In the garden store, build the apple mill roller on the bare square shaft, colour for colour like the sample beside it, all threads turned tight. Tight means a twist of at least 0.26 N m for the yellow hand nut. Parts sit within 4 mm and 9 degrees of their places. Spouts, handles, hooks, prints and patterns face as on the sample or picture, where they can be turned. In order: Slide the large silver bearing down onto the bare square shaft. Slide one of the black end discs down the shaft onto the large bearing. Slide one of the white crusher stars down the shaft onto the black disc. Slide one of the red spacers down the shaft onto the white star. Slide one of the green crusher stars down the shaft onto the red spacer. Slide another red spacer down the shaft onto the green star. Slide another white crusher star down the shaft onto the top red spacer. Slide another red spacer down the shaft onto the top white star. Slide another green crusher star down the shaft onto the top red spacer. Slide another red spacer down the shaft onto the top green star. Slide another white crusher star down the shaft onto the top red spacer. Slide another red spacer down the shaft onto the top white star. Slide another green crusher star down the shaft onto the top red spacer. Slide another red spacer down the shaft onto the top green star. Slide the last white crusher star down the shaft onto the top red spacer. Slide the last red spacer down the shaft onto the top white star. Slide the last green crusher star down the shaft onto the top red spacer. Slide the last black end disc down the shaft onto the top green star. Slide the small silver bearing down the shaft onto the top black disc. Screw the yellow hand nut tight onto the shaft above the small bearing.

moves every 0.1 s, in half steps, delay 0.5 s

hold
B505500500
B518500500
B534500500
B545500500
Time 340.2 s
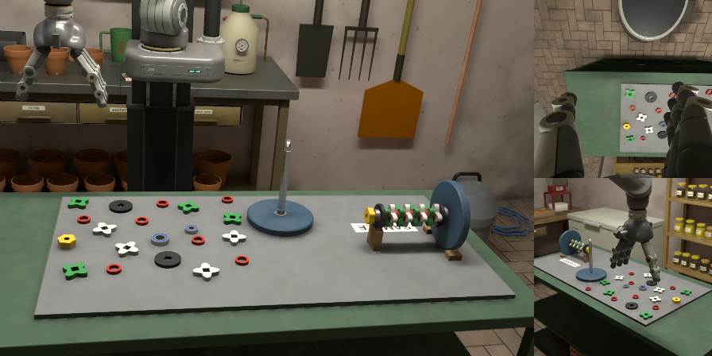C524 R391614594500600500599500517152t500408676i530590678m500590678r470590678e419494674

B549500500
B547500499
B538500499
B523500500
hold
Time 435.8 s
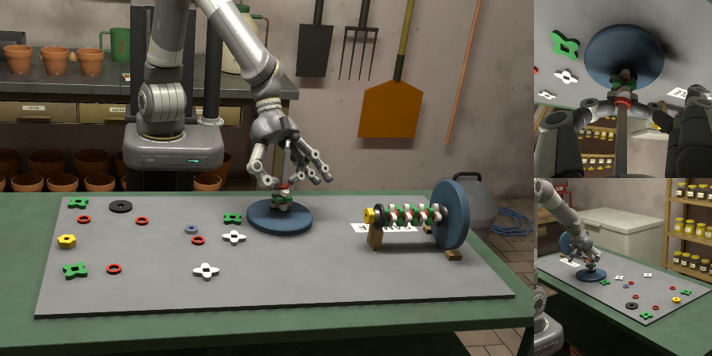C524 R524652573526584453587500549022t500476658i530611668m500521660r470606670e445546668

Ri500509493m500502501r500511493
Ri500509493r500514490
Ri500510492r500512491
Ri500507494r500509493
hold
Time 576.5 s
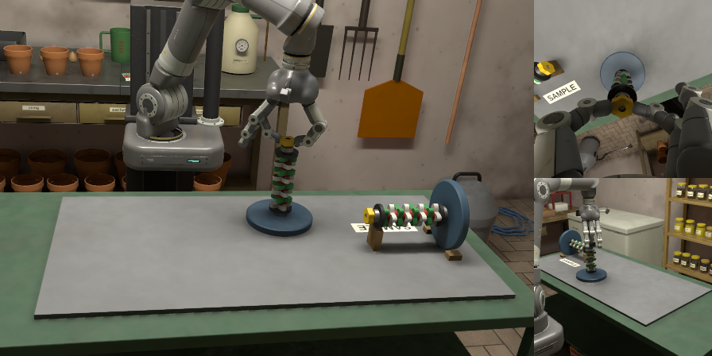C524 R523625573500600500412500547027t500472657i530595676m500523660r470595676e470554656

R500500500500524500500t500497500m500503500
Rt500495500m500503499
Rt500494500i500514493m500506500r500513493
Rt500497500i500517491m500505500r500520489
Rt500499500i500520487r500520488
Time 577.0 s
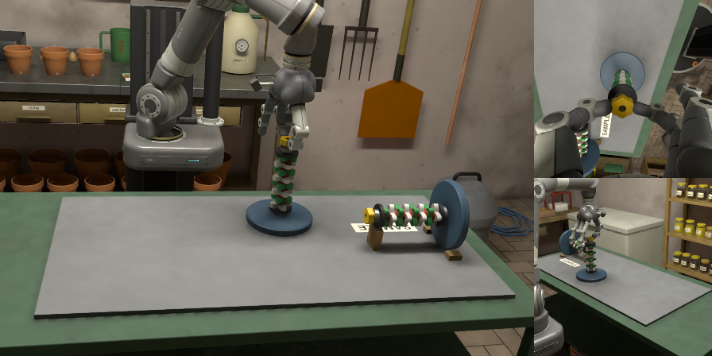C524 R524625573500600500475500597030t500471658i530595676m500525661r470595676e473555658

Ri500515490r500517488
R500500500500474500500i500513490r500511492
R498500499500432500500r500507494
R498500499500406500500i500504496r500503497
R500500500500400500500i500502498
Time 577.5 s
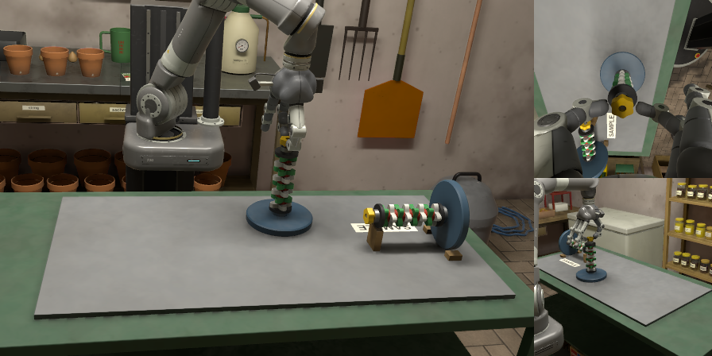C524 R523625573500600500480500598042t500466658i530611668m500531660r470612666e474555659

R500500500500400500500
R500498500500400500500r500501499
R498498499500400500500
R501500498501400498500
R501500498500400500500
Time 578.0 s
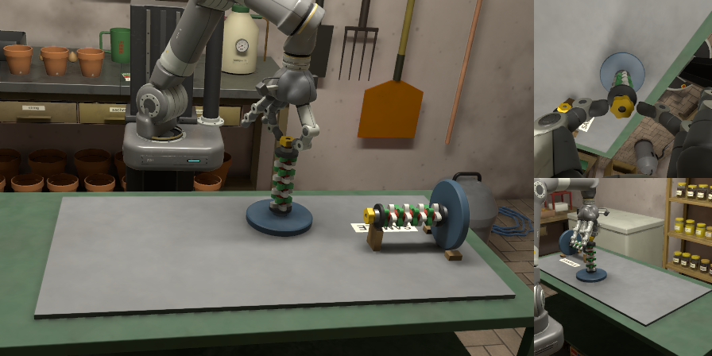C524 R523625573500600500432500573042t500466658i530623658m500531660r470623658e472555657

R500500500500402500500
R500500500500400500500
R498500499500400500500
R500500500502400501500
R502500501502402501500
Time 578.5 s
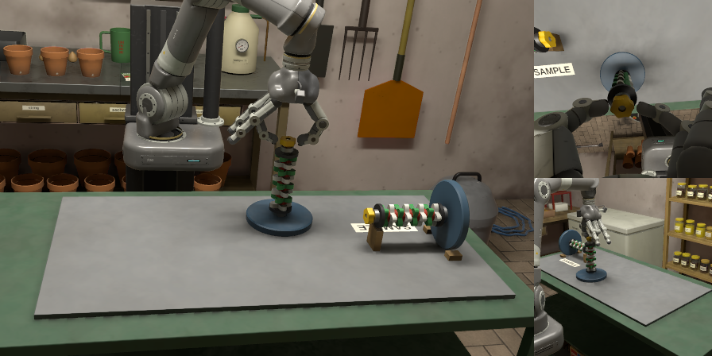C524 R523625573499600500403499475042t500466658i530624657m500531660r470625657e468554654

R502500501500402500500
R500498500501400498500
R498498499500400500500
R500500500500402500500
R501500502500400500500
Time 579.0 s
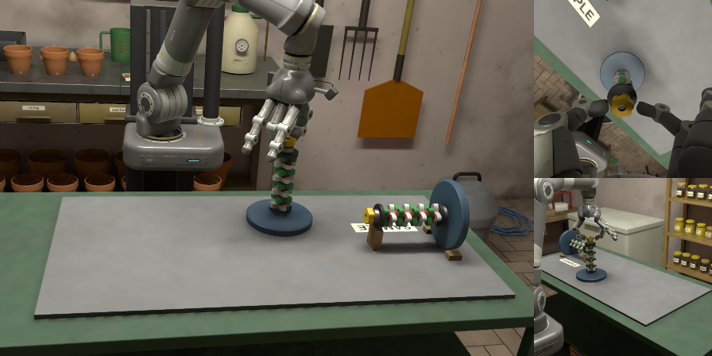C524 R523625573499600500457500410042t500466658i530624657m500531660r470625657e465554653

R500500500500400500500t500502500m500499500
R500500500500400500500t500506500m500495500
R500500500500402500500
R500500500500428500500t500505500m500495500
R500500500500468500500m500495500
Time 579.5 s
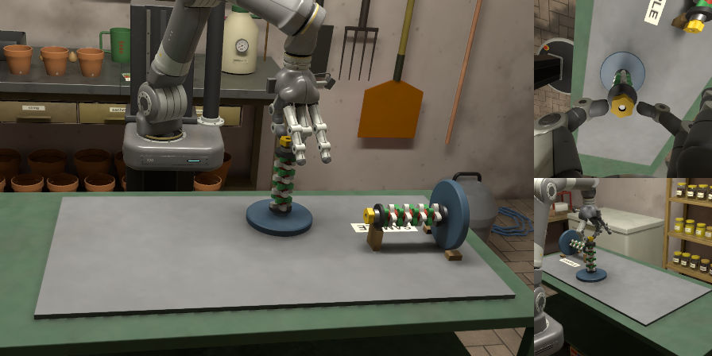C524 R524625573500600500550500413042t500466658i530624657m500531660r470625657e463554651

Rt500503500m500495500
Rt500498500m500499500
Rt500500499i500498502m500496498r500498502
R500502500500528500500t500504497i500493506m500490495r500496504
R498502499500568500500t500509496i500493506m500484492r500493506
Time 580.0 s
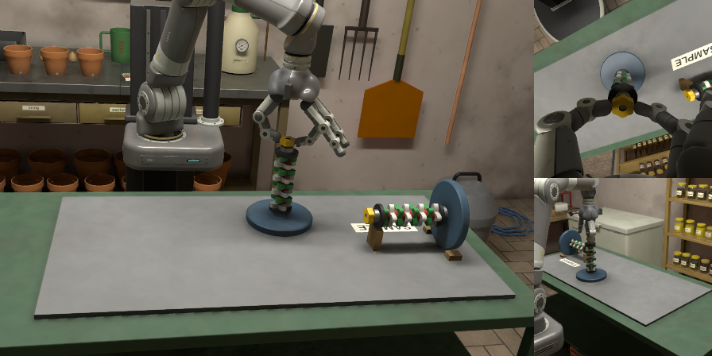C524 R524625573500600500597500477031t500472658i530624657m500526660r470625657e460553649

R498502499500590500500t500511495i500492506m500483491r500492506e514502508
R498500499500596500500t500512496i500492506m500482492r500492506
R498500499500598500500i500492506m500482492r500492506
R498502499500598500500i500492505r500492505
R498502499500596500500i500492505r500492505
R498502499500596500500i500492505r500492505
